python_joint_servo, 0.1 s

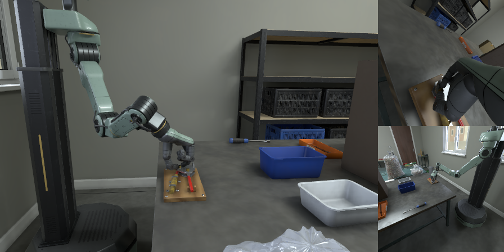R joints 65 37 77 40 -101 -79, 463 -505 29, 10 -12 -99, 91 41 4, 3, tips 23 40 128, 25 73 130, 8 53 80, -14 51 71. Torso joints 484. Base. Camera 316 -1266 361, 22 95 -22, 97 -22 1
arm.servo_j([1.132, 0.649, 1.346, 0.702, -1.765, -1.374])
arm.gripper.move(0.003)
arm.move_thumb(0.023, 0.040, 0.128)
arm.move_index(0.025, 0.073, 0.130)
arm.move_middle(0.008, 0.053, 0.080)
arm.move_ring(-0.014, 0.051, 0.071)
torso.move(0.484)
base.move(0.000, 0.000, 0.000)

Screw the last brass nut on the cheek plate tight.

arm.servo_j([1.119, 0.744, 1.181, 0.708, -1.873, -1.618])
arm.gripper.move(0.005)
arm.move_thumb(0.022, 0.039, 0.129)
arm.move_index(0.024, 0.073, 0.130)
arm.move_middle(0.009, 0.053, 0.079)
